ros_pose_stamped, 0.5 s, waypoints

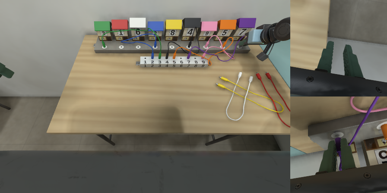R 733 -480 52, 64 -2 -77, 1 100 -1, 10. L 435 391 183, 8 0 -100, 8 100 0, 20. Base. Head 0 60. Camera 213 0 440, 50 0 -87, 0 -100 0
right_pose: {position: {x: 0.7330, y: -0.4797, z: 0.0522}, orientation: {x: 0.004, y: 0.941, z: -0.008, w: 0.339}}
right_gripper: {position: 0.0097}
left_pose: {position: {x: 0.4348, y: 0.3909, z: 0.1832}, orientation: {x: 0.042, y: 0.998, z: -0.001, w: 0.041}}
left_gripper: {position: 0.0198}
base: {forward: 0.0000, left: 0.0000, turn_left: 0.000}
head: {pan: 0.001, tilt: 1.052}

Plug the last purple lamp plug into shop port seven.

right_pose: {position: {x: 0.7329, y: -0.4788, z: 0.0339}, orientation: {x: 0.003, y: 0.942, z: -0.007, w: 0.336}}
right_gripper: {position: 0.0000}
left_pose: {position: {x: 0.4354, y: 0.3908, z: 0.1830}, orientation: {x: 0.042, y: 0.998, z: -0.001, w: 0.040}}
head: {pan: -0.002, tilt: 1.051}
